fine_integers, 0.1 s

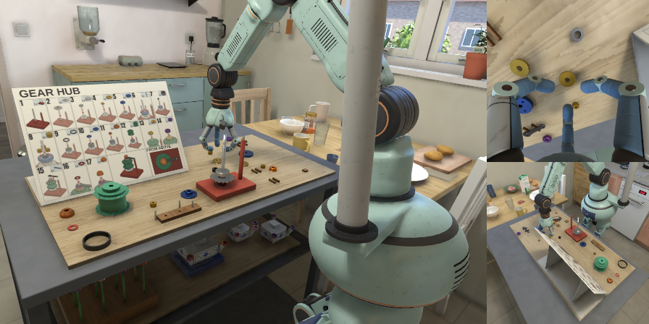R 491 -8 58, 1 0 -100, 91 41 1, 43, tips 0 -30 132, 25 15 133, -26 15 133. Base. Camera -295 715 466, 62 -68 -39, -71 -70 8
49055,-756,5843,17101,26325,103,4298,0,-2973,13234,2517,1476,13261,-2558,1483,13257,0,0,0

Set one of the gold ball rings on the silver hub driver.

49044,-856,4043,17106,26323,103,4338,0,-2903,13240,2539,1497,13273,-2578,1503,13269,-6,5,0
